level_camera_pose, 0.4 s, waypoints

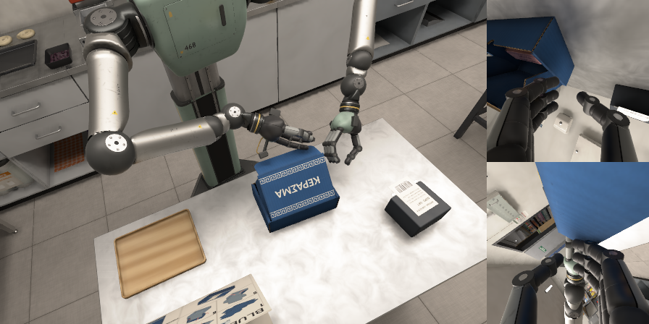R 119 671 575, 92 37 -14, -24 80 55, 13, tips 0 -16 145, 23 15 147, 0 15 146, -23 15 147. L 228 755 554, -22 58 -78, 95 33 -3, 28, tips 0 23 145, 23 -22 147, 0 -22 147, -23 -22 147. Base. Camera 867, -9 80 60, 99 11 0
R530668394592537486476580555013t500500500i500500500m500500500r500500500 L557689389478558422595533497028t500500500i500500500m500500500r500500500 B500500500

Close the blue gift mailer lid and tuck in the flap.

R530668394592537486476581554013i500498500 L564691372470571436587548511028r500501500
